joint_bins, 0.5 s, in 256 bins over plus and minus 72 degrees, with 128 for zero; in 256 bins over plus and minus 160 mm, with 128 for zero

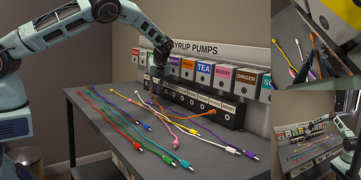R joints 23 58 43 73 -11 45 -61, 694 136 908, 20 46 -86, 92 -39 0, 22. Torso joints 336. Base. Camera 60 -817 1221, 46 85 -27, 88 -47 2

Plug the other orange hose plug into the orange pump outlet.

128 131 127 129 127 124 127 40 128 128 128 128
